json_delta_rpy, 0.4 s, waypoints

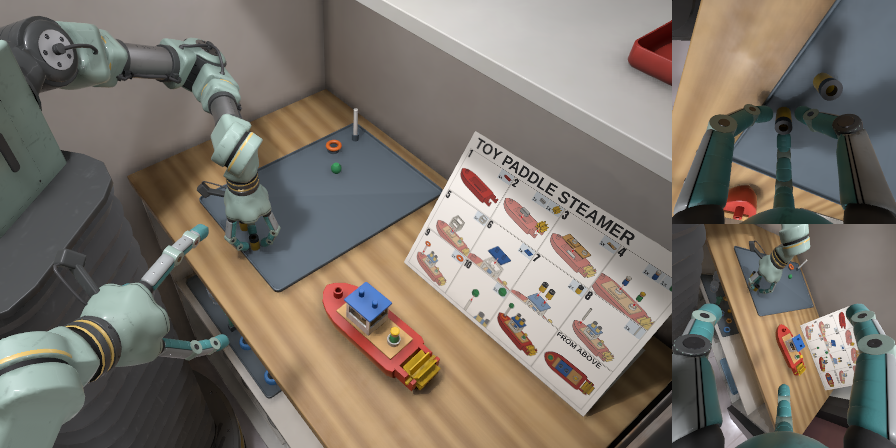R 369 -36 327, 7 84 -53, 96 8 26, 142, tips 0 -82 147, 71 41 147, -71 41 147. L 305 299 32, 0 0 -100, -46 89 0, 30, tips 0 23 147, 20 -12 147, -19 -11 146. Base. Camera 660 -371 881, -17 65 -74, 97 25 -1

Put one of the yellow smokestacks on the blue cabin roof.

{"right": {"position": {"x": 0.1, "y": 0.0, "z": 0.0}, "rotation": {"roll": 0.0, "pitch": -0.1, "yaw": 0.0}}, "left": {"position": {"x": -0.1, "y": -0.1, "z": 0.0}, "grip": 0.13, "thumb": {"thumb_x": 0.0, "thumb_y": -6.0, "thumb_z": 0.0}, "index": {"index_x": -4.3, "index_y": 3.2, "index_z": 0.0}, "middle": {"middle_x": 4.0, "middle_y": 2.0, "middle_z": 0.0}}, "base": {"forward": 0.1, "left": -0.1, "turn_left": 0.0}}
